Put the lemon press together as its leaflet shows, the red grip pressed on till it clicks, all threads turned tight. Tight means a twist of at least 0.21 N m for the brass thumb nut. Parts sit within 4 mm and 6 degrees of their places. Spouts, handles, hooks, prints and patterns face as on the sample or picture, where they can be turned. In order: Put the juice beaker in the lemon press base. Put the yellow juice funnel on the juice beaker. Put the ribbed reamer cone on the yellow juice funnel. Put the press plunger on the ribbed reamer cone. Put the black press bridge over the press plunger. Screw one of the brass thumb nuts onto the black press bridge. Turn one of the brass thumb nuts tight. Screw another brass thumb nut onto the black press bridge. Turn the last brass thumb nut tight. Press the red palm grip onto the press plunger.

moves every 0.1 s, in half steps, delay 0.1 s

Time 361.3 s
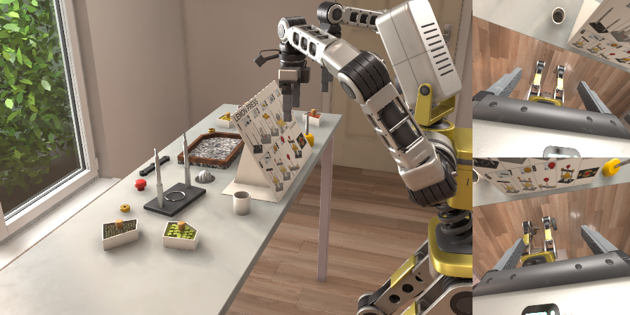C523 R567608633500600500527500596110e631572662 L534609571500600500527500596110e565568508

hold
R500496500 L500496500
R500484500e500484500 L500484500e500484500
R500470500e500468500 L500468500e500468500
R500456500e500458500 L500456500e500458500
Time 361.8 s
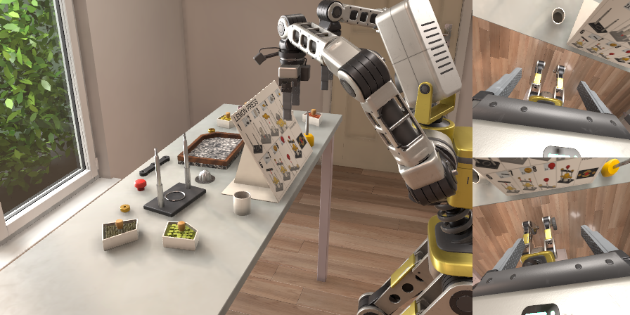C523 R567604633500600500527500596110e631569661 L534605571500600500527500596110e565565508

R500448500e500454496 L500448500e501458502
R500450500e501456497 L500452500e501458502
R500458500e500458500 L500458500e500458500
R500460500e500458500 L500458500e500458500
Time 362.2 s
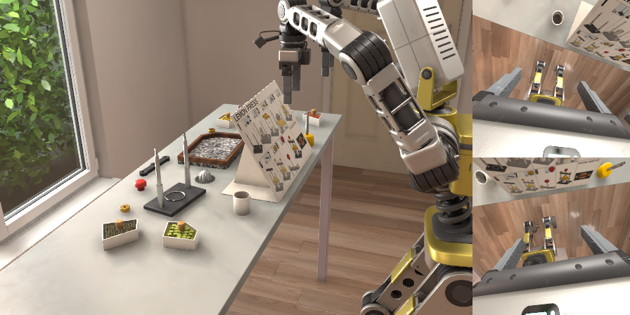C523 R567594633500600500527500596110e631560661 L534595571500600500527500596110e565556508

R500460500e500458500 L500460500e500458500
R500458500e500460500 L500460500e500458500
R500458500e500460500 L500458500e500458500
R500460500e500460500 L500460500e500458500
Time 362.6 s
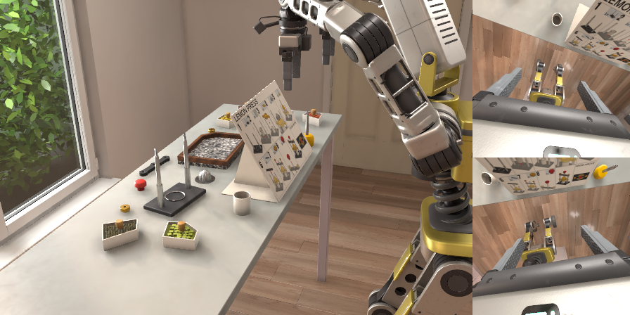C523 R567585633500600500528500596110e631551661 L534586571500600500527500596110e565547508

R500466500e499460503 L500464500e499460498
R500476500e502466506 L500476500e498462497
L500490500
hold
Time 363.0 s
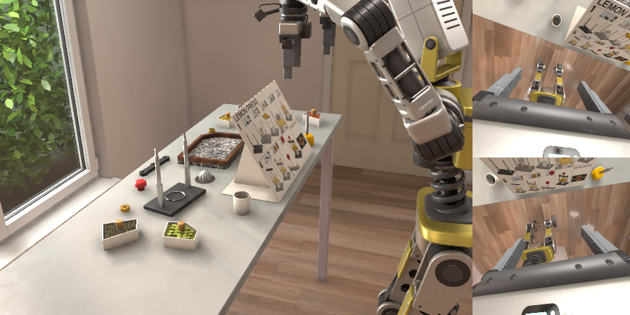C523 R567580633500600500527500596110e631544662 L534580571500600500527500596110e565539508

hold
hold
hold
B501500501
B510500507
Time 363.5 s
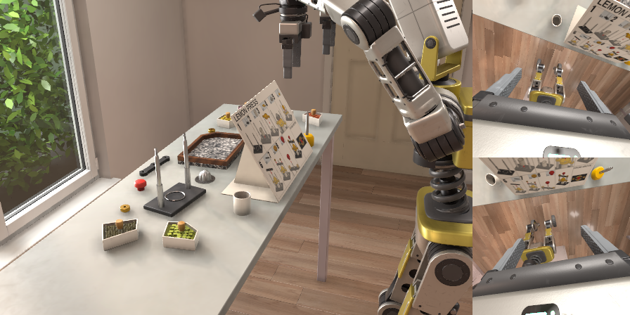C523 R567580633500600500527500596110e630544662 L534580571500600500527500596110e565540508

B525500517
B541501528
L488504500 B551502534
B553502536
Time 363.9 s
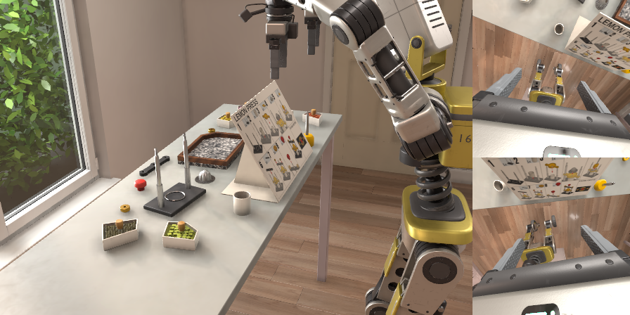C523 R547580632500600500520500598110e609544665 L519580568500600500520500598110e554540506

R499498498 B548501533
B537501526
B522501515
R507498500 B510500501
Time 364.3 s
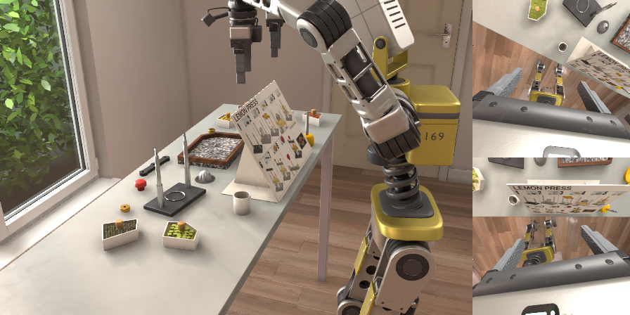C523 R524580629500600500513500599110e584544666 L501581562500600500512500599110e542540504

B514500484
B528499465
L493504504 B544498450
R487506506 L487506506 B553497442
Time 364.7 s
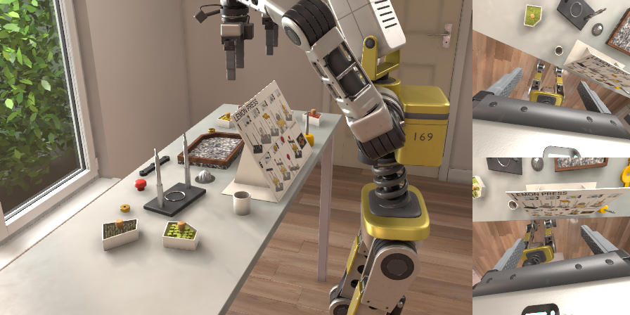C523 R521580637500600500521500598110e583544669 L492580573500600500521500598110e527540512

B553497442
B546498450
B533499464
B516500482
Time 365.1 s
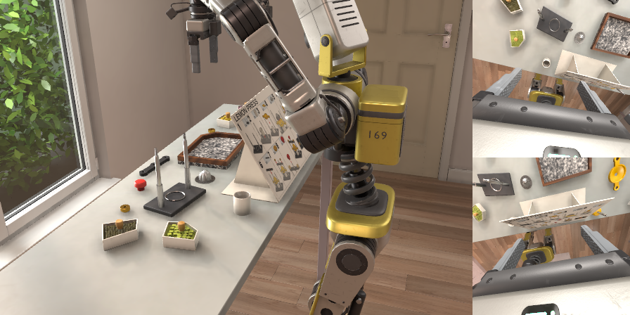C523 R513580653500600500536500593110e579544675 L475581595500600500535500593110e500540528

R504498495 L504498495
R506496494 L507496493
hold
hold
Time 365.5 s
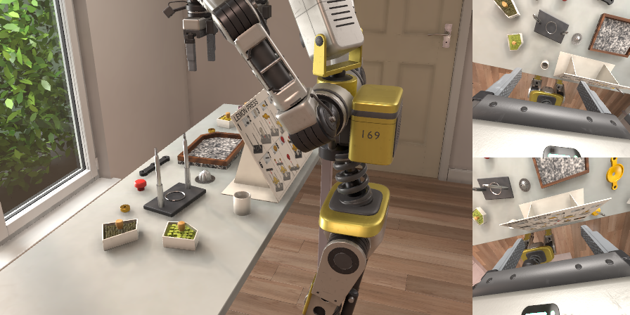C523 R514580653500600500536500593110e579544675 L475580594500600500536500593110e500540528

hold
hold
hold
hold
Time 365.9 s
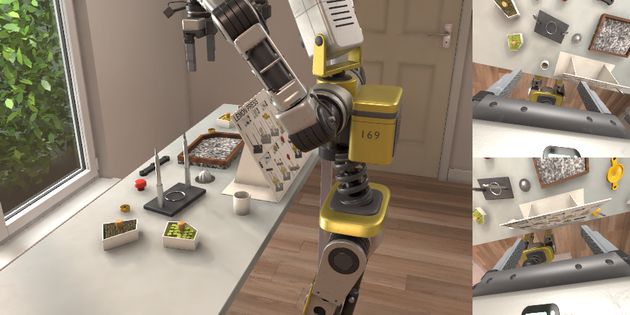C523 R513580653500600500536500593110e579544675 L475580595500600500536500593110e500540528

hold
L510528493500500500472
L522556486500498500500
L530580480e497502462
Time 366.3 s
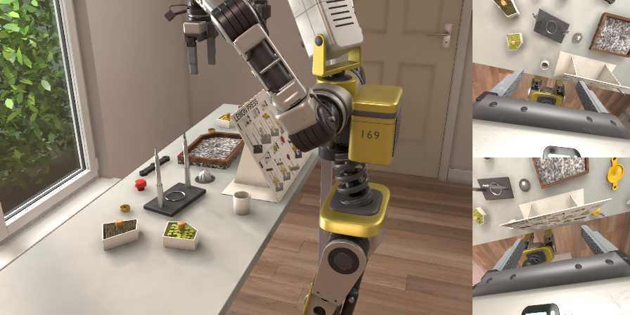C523 R513580653500600500536500593110e579544675 L477586593500600500536500593082e499540525

L535590480500496500500
L538596478e479518464
L538598478500496500500
L535598477
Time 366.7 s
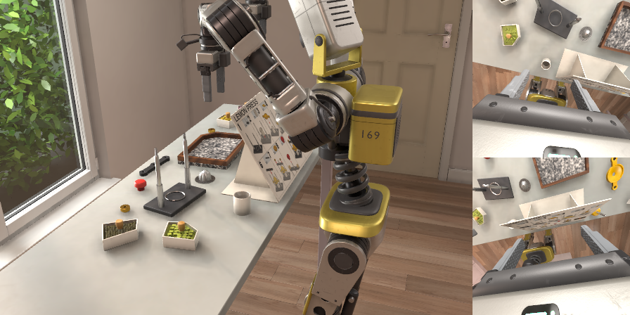C523 R513580653500600500536500593110e579544675 L485606589500600500533500594082e496543518

L535598477500498500500
L536598479500498500500e490508499
L533600481500496500500e490506511
L530600483e487508520
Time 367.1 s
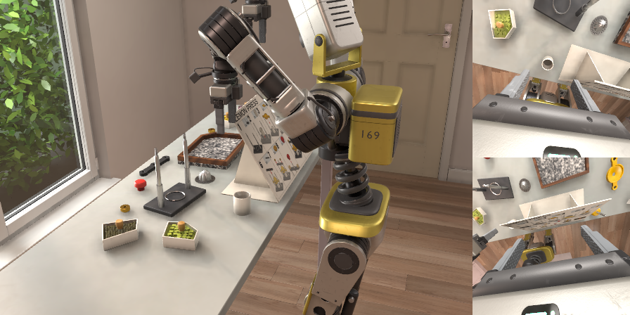C523 R513580653500600500536500593110e579544675 L492628584499600500531500595082e493545518

L528600484501498497500e485512531
L524602485501496497500
L518604488500496500500
L515604490
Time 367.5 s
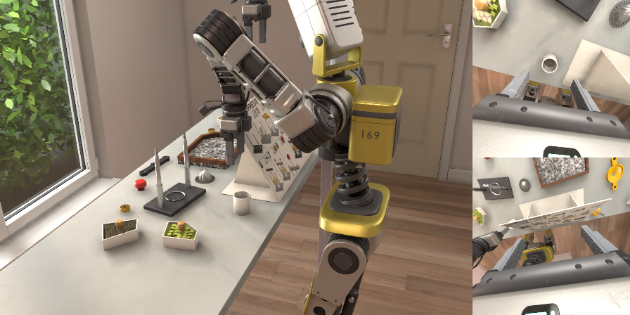C523 R513580653500600500536500593110e579544675 L497650581500600500529500596082e489548527

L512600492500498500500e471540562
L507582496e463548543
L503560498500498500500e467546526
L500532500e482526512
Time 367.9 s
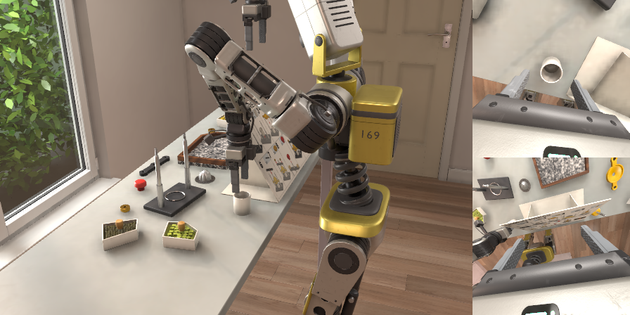C523 R513580653500600500536500593110e579544675 L499668580501600500528500596082e482557537

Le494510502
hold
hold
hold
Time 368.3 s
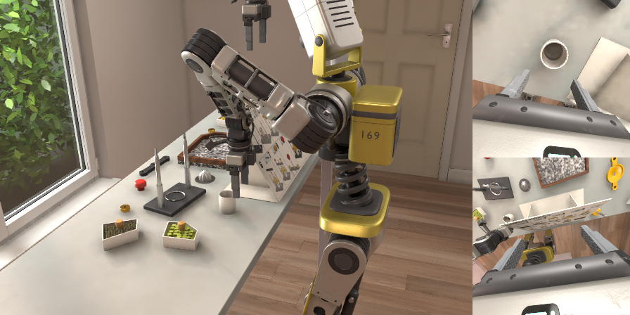C523 R513580653500600500536500593110e579544675 L499669580500600500527500596082e481559537

hold
L467500505501488502500e481520474
L437500510501478502500e464542452
L428500511500476500500e461552447
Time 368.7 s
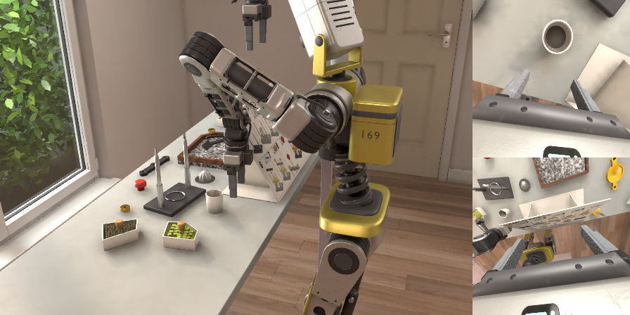C523 R513580653500600500536500593110e579544675 L492669581500600500520500598082e478563532

L442500509500480500500e470548457
L466500506500488500500e484530475
hold
hold
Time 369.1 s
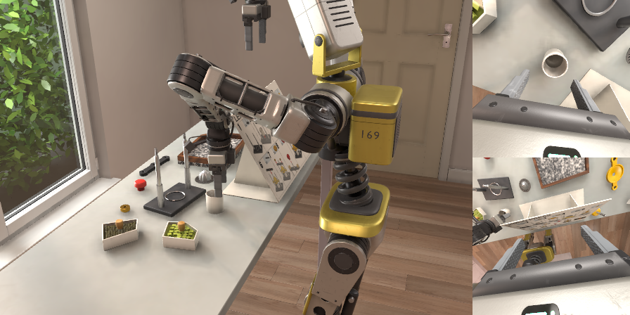C523 R513580653500600500536500593110e579544675 L484669582500600500510500599082e474570526

hold
hold
L485514503e491522497
L471530507e480546491
L471546507e475566490
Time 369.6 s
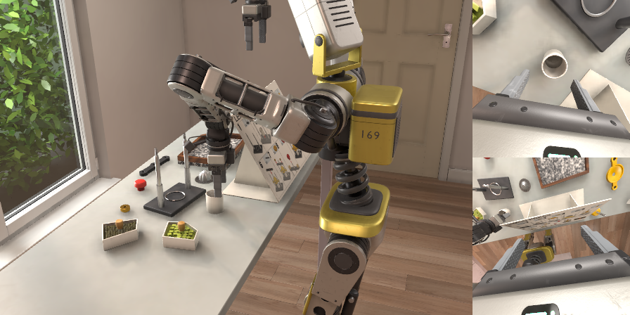C523 R513580653500600500536500593110e579544675 L482671583500600500511500599082e472575525

L482554505e477570494
L493548500e484556494
L498532501e492536498
L500516500e496520498
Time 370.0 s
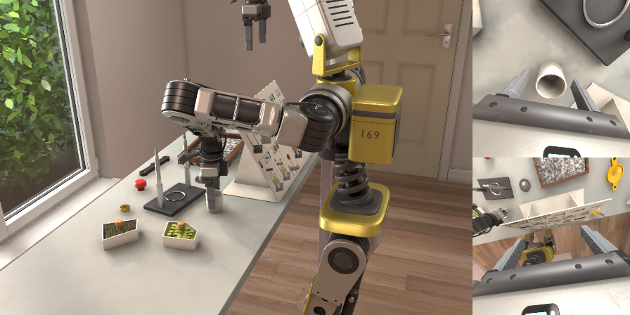C523 R513580653500600500536500593110e579544675 L479681583500600500511500599082e468586524

hold
hold
L500500500500500500464
hold
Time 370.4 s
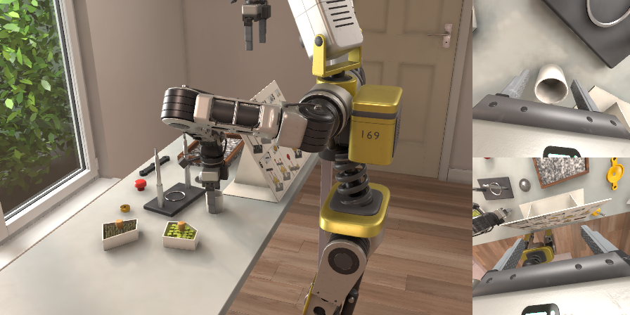C523 R513580653500600500536500593110e579544675 L479682583500600500510500599082e468587524

hold
hold
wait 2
L500472500500496500500
L498442501500492500500
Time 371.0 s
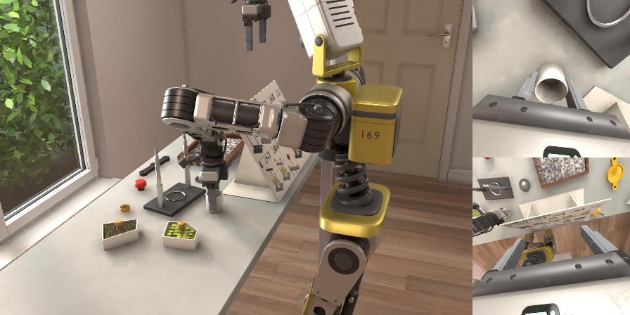C523 R513580653500600500536500593110e579544675 L479682583500600500510500599052e468586524

L497418502500486500500
L493408504500482500500
L485402507500480500500
L476404511500480500500e517454486
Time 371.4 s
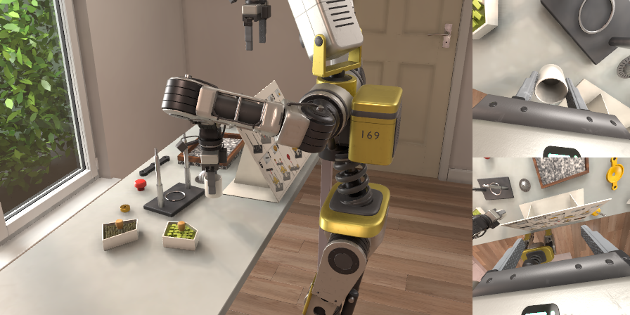C523 R513580653500600500536500593110e579544675 L478664584500600500499500600052e471577519

L458416520500480500500e514462500
L442432528500480500500
L426460536500480500500
L416488540500480500500
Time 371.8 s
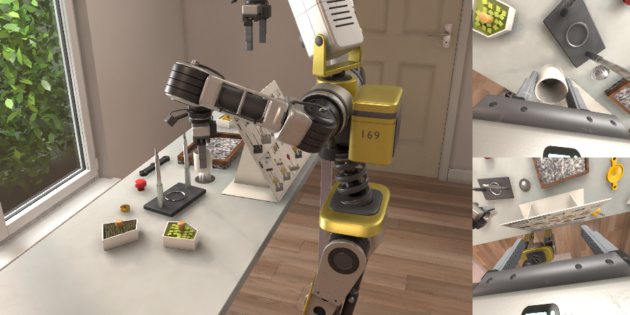C523 R513580653500600500536500593110e579544675 L468647589500600500484500599052e473572521

L412510540500480500500
L416520540500480500500
L439530527501484502500
L463532517501490502500e497518528
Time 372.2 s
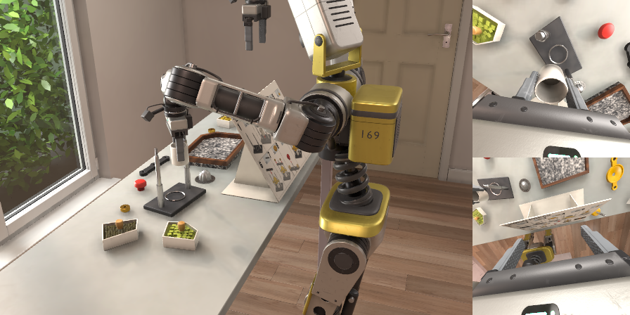C523 R513580653500600500536500593110e579544675 L449650598501600500469500595052e470579531

L483522506
hold
hold
hold
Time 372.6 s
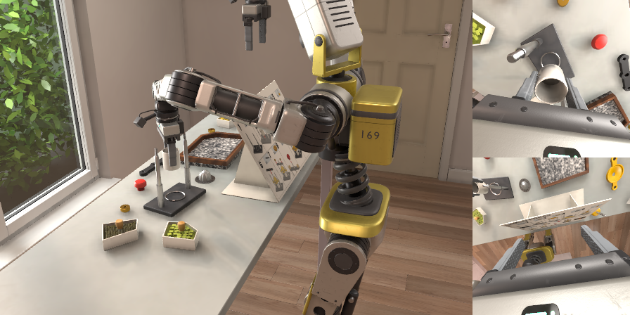C523 R513580653500600500536500593110e579544675 L447653599500600500467500594052e470580533

L503526501
L504556500
L504576500
L502580499
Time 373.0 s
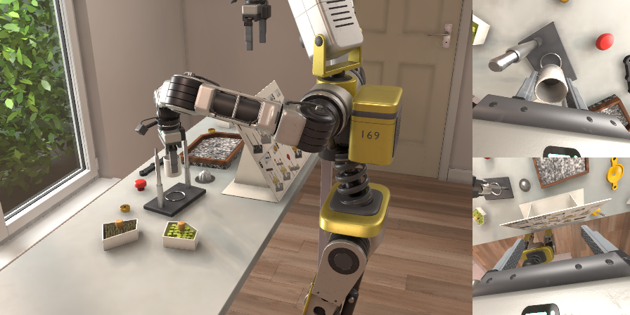C523 R513580653500600500536500593110e579544675 L448663599500600500467500594052e469585534

L502576499
L500564500
L500546500
L500528500
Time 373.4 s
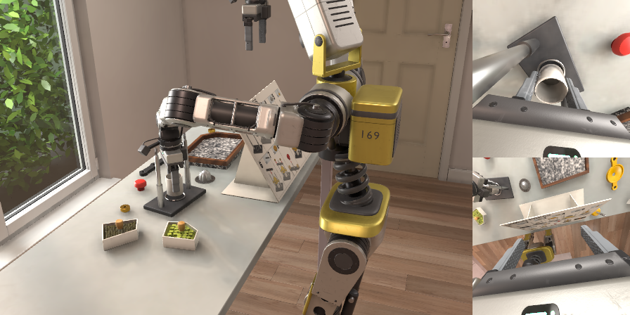C523 R513580653500600500536500593110e579544675 L448677599500600500467500595052e468592536

hold
L500502500
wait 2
L500500500500500500514
hold
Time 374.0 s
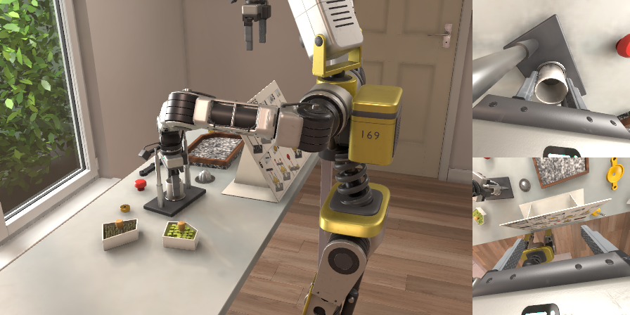C523 R513580653500600500536500593110e579544675 L448678598500600500467500594054e468593536

hold
hold
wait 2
L500470500
L500436500
